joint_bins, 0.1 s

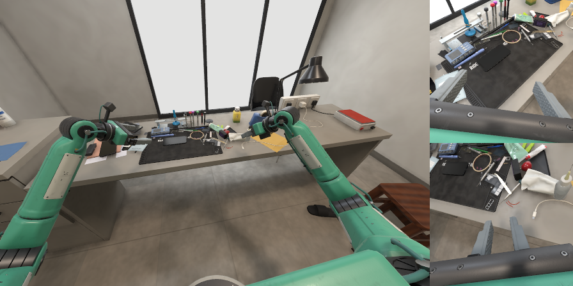R joints 38 41 -17 108 -118 82 12, 658 -279 157, 55 43 -71, 42 -88 -21, 28. L joints 45 34 -22 103 -119 75 -20, 704 202 197, 60 -54 -59, -75 -63 -18, 110. Torso joints 513. Camera 139 -18 565, 76 -15 -63, -20 -98 0

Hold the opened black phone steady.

137 124 118 114 118 137 135 65 132 118 125 110 130 126 116 255 129
